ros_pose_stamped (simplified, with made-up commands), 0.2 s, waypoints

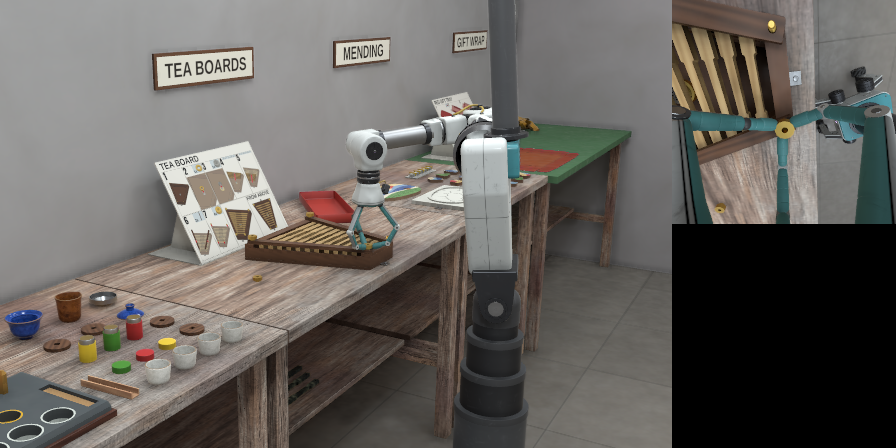R 355 -365 35, 0 0 -100, -59 81 0, 18, tips 0 -16 166, 16 6 166, -12 5 165. Base. Camera -27 1684 687, 21 -94 -26, -97 -22 1
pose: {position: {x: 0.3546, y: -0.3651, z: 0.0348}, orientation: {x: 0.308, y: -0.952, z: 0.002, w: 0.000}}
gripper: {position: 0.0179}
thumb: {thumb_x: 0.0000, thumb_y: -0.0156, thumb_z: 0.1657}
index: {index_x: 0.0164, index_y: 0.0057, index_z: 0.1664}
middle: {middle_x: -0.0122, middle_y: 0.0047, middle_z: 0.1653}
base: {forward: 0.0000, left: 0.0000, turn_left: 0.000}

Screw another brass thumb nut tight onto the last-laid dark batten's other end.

pose: {position: {x: 0.3524, y: -0.3638, z: 0.0354}, orientation: {x: 0.202, y: -0.979, z: 0.001, w: 0.001}}
gripper: {position: 0.0027}
thumb: {thumb_x: 0.0000, thumb_y: -0.0053, thumb_z: 0.1605}
index: {index_x: -0.0004, index_y: 0.0049, index_z: 0.1593}
middle: {middle_x: -0.0062, middle_y: -0.0007, middle_z: 0.1623}
